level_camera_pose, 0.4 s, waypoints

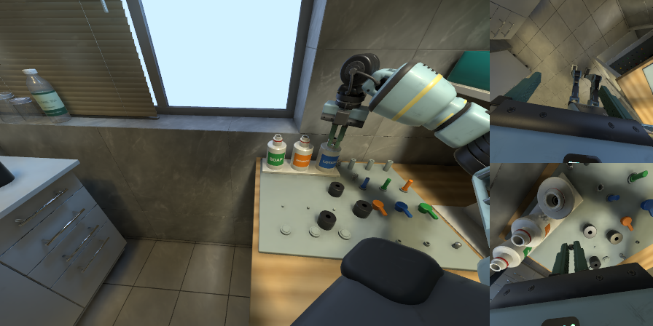R 285 276 481, 0 100 -1, 82 0 -57, 10. L -321 105 -25, 0 100 0, 84 0 54, 110. Base. Head -33 36. Camera 456, 0 59 80, 100 0 0
R571569370500600499582500443010 L420526244500600500584500554110 B500500500 E500500

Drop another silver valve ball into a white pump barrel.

R558562387500600500582500443008
